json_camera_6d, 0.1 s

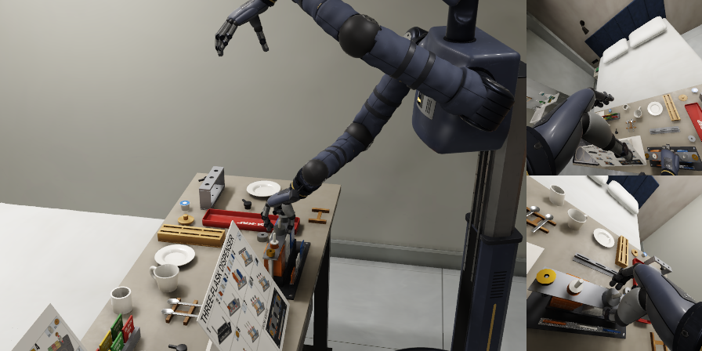R 46 153 2022, 2 89 45, -90 -18 40, 43, tips 15 18 124, 24 75 125, 6 76 125, -10 41 64, -22 40 57. L -53 -330 1799, 2 89 45, 99 -8 11, 96, tips 15 12 123, 21 -106 124, 4 -106 125, -13 -107 122, -28 -104 102. Base. Camera 1183, -2 -89 -45
{"right": {"position": [0.046, 0.153, 2.022], "rotation": [-0.437, 0.410, -0.800, -0.899, -0.181, 0.398], "gripper": 0.043, "thumb": [0.015, 0.018, 0.124], "index": [0.024, 0.075, 0.125], "middle": [0.006, 0.076, 0.125], "ring": [-0.010, 0.041, 0.064], "little": [-0.022, 0.040, 0.057]}, "left": {"position": [-0.053, -0.330, 1.799], "rotation": [-0.129, -0.441, 0.888, 0.991, -0.076, 0.107], "gripper": 0.096, "thumb": [0.015, 0.012, 0.123], "index": [0.021, -0.106, 0.124], "middle": [0.004, -0.106, 0.125], "ring": [-0.013, -0.107, 0.122], "little": [-0.028, -0.104, 0.102]}, "base": [0.000, 0.000, 0.000]}

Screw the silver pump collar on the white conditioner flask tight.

{"right": {"position": [0.047, 0.154, 2.024], "rotation": [-0.060, 0.448, -0.892, -0.998, -0.010, 0.062], "gripper": 0.027, "thumb": [0.015, 0.029, 0.124], "index": [0.024, 0.064, 0.125], "middle": [0.006, 0.065, 0.125], "ring": [-0.010, 0.041, 0.066], "little": [-0.021, 0.039, 0.059]}, "left": {"position": [-0.053, -0.331, 1.800], "rotation": [-0.129, -0.440, 0.889, 0.991, -0.074, 0.108], "gripper": 0.096, "thumb": [0.015, 0.012, 0.123], "index": [0.021, -0.106, 0.124], "middle": [0.004, -0.106, 0.125], "ring": [-0.013, -0.107, 0.122], "little": [-0.028, -0.104, 0.102]}, "base": [0.000, 0.000, 0.000]}
